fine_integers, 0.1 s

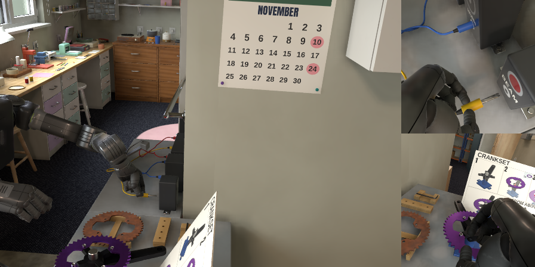R 425 -348 1022, 34 38 -86, 94 -13 31, 7, tips 17 31 106, 18 62 108, 6 44 74, -10 40 66, -22 39 60. L 603 9 872, 38 -31 -87, 1 -94 34, 1, tips 18 -35 106, 18 -58 108, 6 -45 63, -10 -43 56, -22 -42 51. Base. Camera 873 -1157 1578, -6 93 -36, 100 8 4
42489,-34754,102184,-21775,-20365,-8150,681,1749,3120,10632,1821,6237,10814,637,4365,7421,-965,4008,6575,-2156,3915,5953,60281,941,87211,27497,1039,5380,105,1794,-3524,10636,1827,-5766,10839,625,-4492,6274,-1016,-4279,5593,-2183,-4200,5127,0,0,0

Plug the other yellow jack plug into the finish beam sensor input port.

42486,-34794,102165,-21773,-20350,-8157,693,1702,3128,10634,1820,6220,10814,635,4372,7438,-965,4011,6543,-2140,3915,5957,60301,1002,87150,27438,1031,5451,0,1896,-4323,10236,2028,-4865,10336,625,-4492,6175,-1016,-4377,5495,-2162,-4198,5082,15,6,-4
